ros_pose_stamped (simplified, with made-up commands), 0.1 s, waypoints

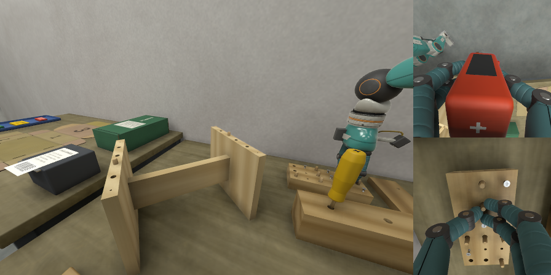R 542 -379 817, 0 -1 -100, -91 42 0, 0, tips 0 -8 146, 12 11 147, -12 5 147. L 167 527 1134, -2 1 -100, 54 84 -1, 35, tips 0 25 144, 12 -27 146, -12 -27 146. Base. Head 0 22. Camera 201 0 1068, 93 0 -38, 0 -100 0
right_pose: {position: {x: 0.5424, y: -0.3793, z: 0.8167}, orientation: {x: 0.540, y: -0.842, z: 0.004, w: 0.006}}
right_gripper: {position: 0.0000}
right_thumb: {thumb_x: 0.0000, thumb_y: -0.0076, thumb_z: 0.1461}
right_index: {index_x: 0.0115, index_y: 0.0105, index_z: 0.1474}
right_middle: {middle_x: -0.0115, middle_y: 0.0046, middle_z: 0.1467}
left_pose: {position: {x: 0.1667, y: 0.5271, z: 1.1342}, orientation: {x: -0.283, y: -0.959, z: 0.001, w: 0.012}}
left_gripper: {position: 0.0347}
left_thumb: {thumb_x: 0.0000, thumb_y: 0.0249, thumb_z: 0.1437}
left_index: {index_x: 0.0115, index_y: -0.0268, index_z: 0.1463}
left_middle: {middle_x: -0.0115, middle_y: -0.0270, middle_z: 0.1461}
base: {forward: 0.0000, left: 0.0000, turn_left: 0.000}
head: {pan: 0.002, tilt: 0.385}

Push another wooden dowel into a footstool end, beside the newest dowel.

right_pose: {position: {x: 0.5426, y: -0.3795, z: 0.8163}, orientation: {x: 0.540, y: -0.842, z: 0.000, w: 0.004}}
right_thumb: {thumb_x: 0.0000, thumb_y: 0.0046, thumb_z: 0.1398}
right_index: {index_x: 0.0115, index_y: -0.0017, index_z: 0.1417}
right_middle: {middle_x: -0.0115, middle_y: -0.0046, middle_z: 0.1421}
left_pose: {position: {x: 0.1669, y: 0.5267, z: 1.1344}, orientation: {x: -0.282, y: -0.959, z: -0.004, w: 0.017}}
left_gripper: {position: 0.0199}
left_thumb: {thumb_x: 0.0000, thumb_y: -0.0191, thumb_z: 0.1167}
left_index: {index_x: 0.0115, index_y: 0.0127, index_z: 0.1279}
left_middle: {middle_x: -0.0115, middle_y: 0.0120, middle_z: 0.1280}
head: {pan: 0.015, tilt: 0.385}
